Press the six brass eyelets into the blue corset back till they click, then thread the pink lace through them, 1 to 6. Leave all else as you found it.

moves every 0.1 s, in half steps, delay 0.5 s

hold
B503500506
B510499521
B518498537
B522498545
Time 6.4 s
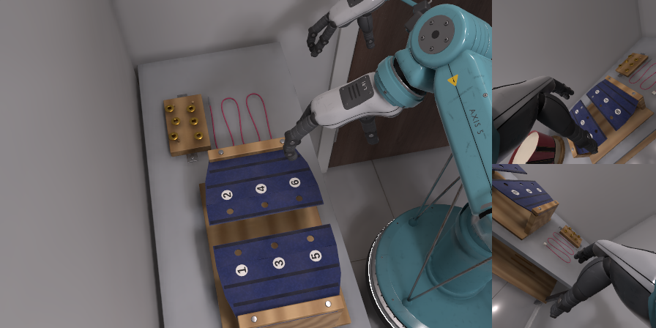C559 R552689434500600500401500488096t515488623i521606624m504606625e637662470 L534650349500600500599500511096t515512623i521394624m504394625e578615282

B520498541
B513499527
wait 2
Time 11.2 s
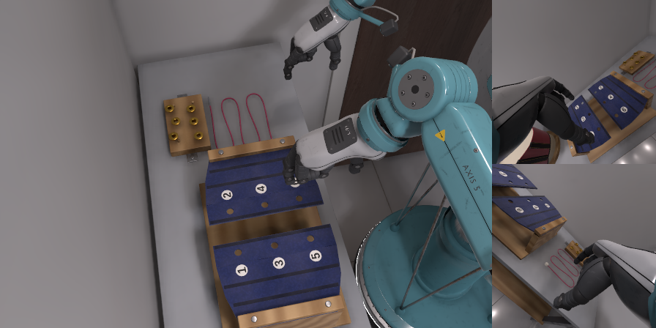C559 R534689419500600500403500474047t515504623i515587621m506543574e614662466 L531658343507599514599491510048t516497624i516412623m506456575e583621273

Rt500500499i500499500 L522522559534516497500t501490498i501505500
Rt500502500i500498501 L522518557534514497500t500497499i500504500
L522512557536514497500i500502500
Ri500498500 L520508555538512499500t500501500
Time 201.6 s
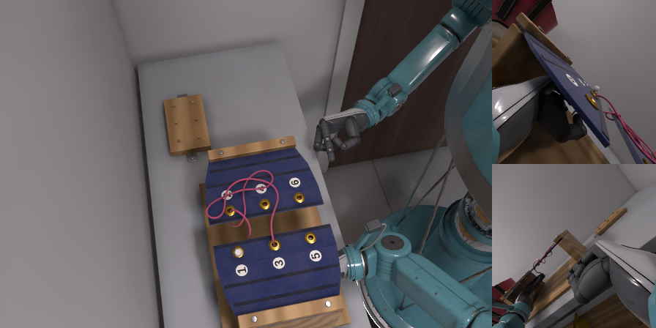C559 R545720386479500402402500521000t521544580i518547624m506544574e628685463 L512715332412500548548500588012t518472606i517434608m506456574e604684283

L500490500504500510500
L500492500504500508500
L500494500
L500496500502500502500
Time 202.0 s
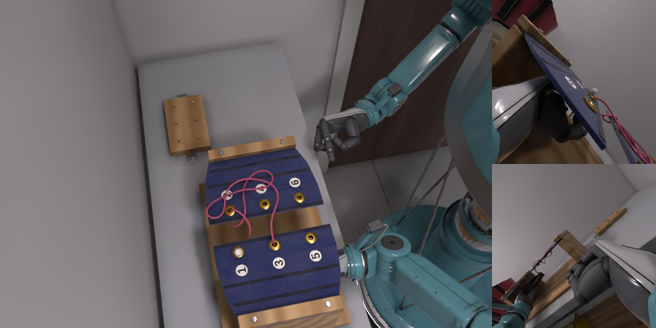C559 R545720386479500402402500521000t521544580i518547624m506544574e628685463 L512713332412494548548500588012t518472606i517434608m506456574e604685283

L500498500500500502500
Le494496500
hold
hold
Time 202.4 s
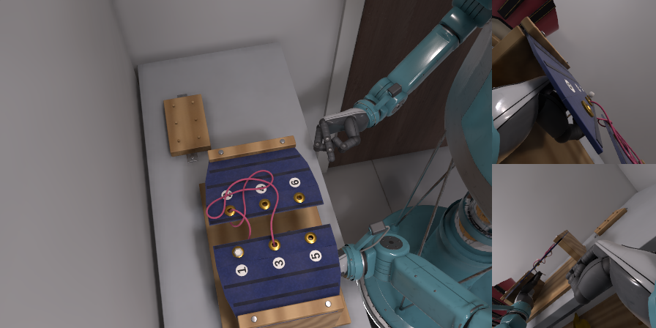C559 R545720386479500402402500521000t521544580i518547624m506544574e628685463 L512711332413488548548499588012t518472606i517434608m506456574e604685284

hold
Lt500495501i500505500
hold
Lt500496500i501505500
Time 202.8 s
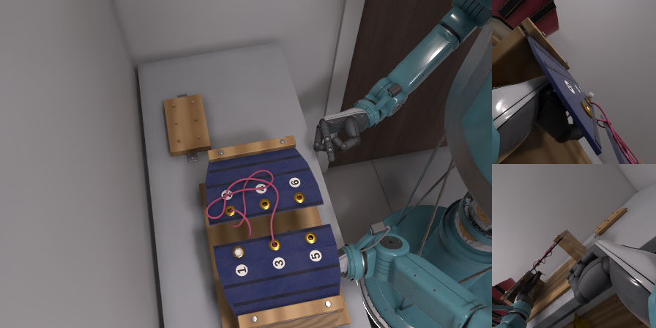C559 R545720386479500402402500521000t521544580i518547624m506544574e628685463 L512710332413487548548500588012t518472606i517434608m506456574e603684284

Li501506500
Lt500499500i501506500
Lt500498500i500506500
Lt500497500i500506500
Lt500497499i501506499
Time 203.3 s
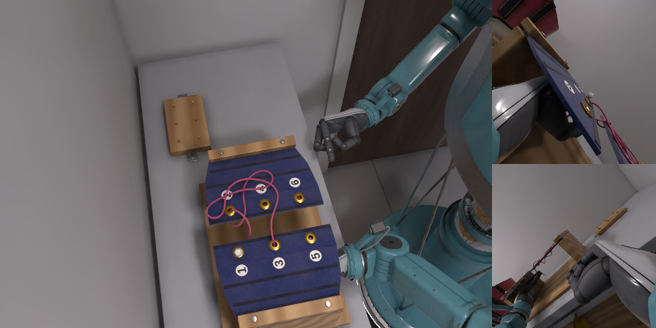C559 R545720386479500402402500521000t521544580i518547624m506544574e628685463 L512710332413487548548500588006t518468607i518438608m506456574e603684284

Lt500497500i501506499
Lt500497500i501505498
L508502502500500498500t500496500
L520504503498500496500t500495499
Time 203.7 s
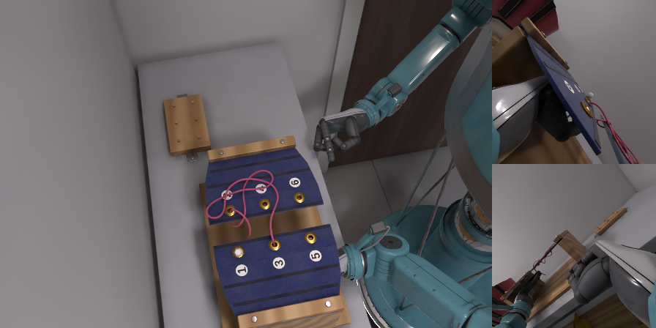C559 R545720386479500402402500521000t521544580i518547624m506544574e628685463 L512710332413487548548500588000t518466607i519445609m506456574e603684284

L536506507496500494500t500497498
L552508512496500490500t501491494i502510493m500500498
L571510524496502490500t502485491i503515489m500500497e531510483
L583508537496506494500t502484490i503516488m500500497e534512489
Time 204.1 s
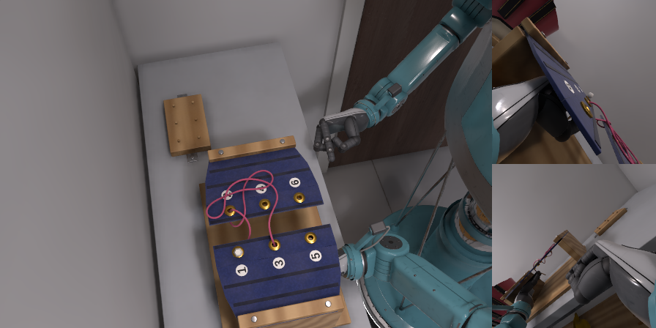C559 R545720386479500402402500521000t521544580i518547624m506544574e628685463 L513710332413488548548500588000t518464607i519449608m506456574e603684284

L590506553500510500500t502484491m500500497e534516503
L588500565504512506500m500500497e531518515
L576482565506514510500m500500497
L560454554506512512500i503514490m500500497
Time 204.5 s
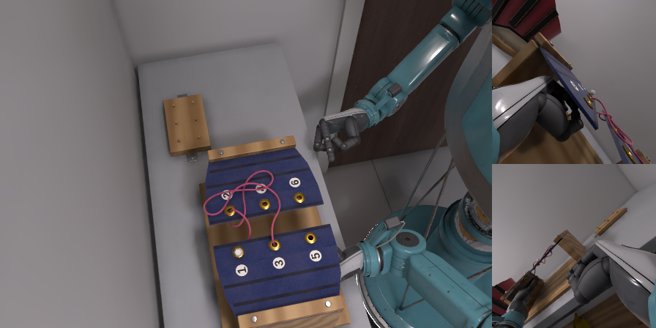C559 R545720386479500402402500521000t521544580i518547624m506544574e628685463 L523712335413495548548499588000t518462606i520451607m507456572e609686280

L537426533506508512500m500500497
L510404510506504512500i503514489m500500497e491488480
L488396494506498510500t503484491m500500497e479482477
L476398487504494506500e475484483
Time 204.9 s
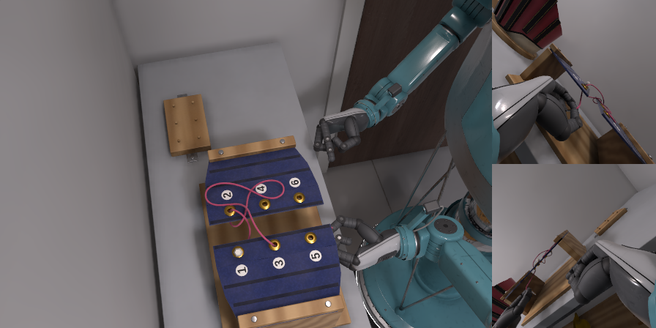C559 R546720386479500402402500521000t521544580i518547624m506544574e628685463 L539713345416493554554499584000t517460605i520452606m507456569e614689281

L473412485502490502500m500499498e480488489
L476430487500492500500e482490495
L482454493500494500500e486492498
L492480496
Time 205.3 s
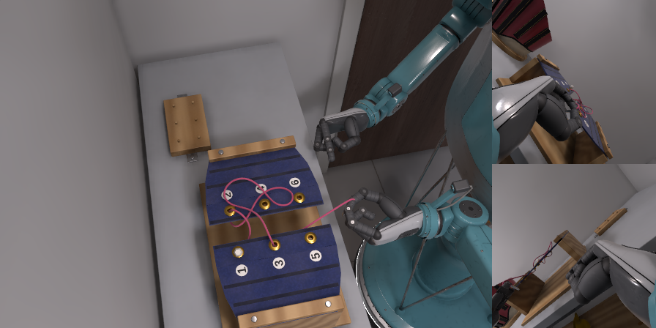C559 R546720386479500402402500521000t521544580i518547624m506544574e628685463 L545696351419484557558500582000t517461606i520452607m507456565e616689280

L498494498
L500500500500500502500
L500500500
hold
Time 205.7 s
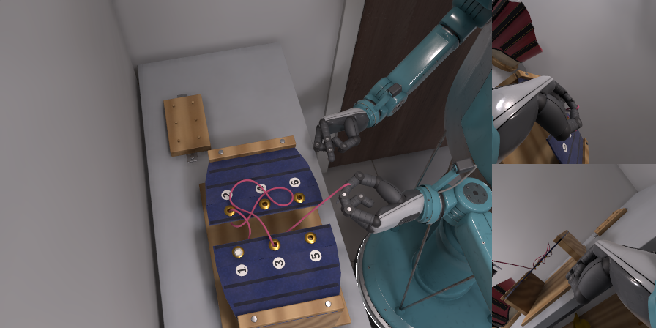C559 R545720386479500402402500521000t521544580i518547624m506544574e628685463 L540678348416483552553499585000t516460606i520452607m507455563e611685277

hold
L482468509502502502500
L463434519504504504500
L451416528504506506500e449482520
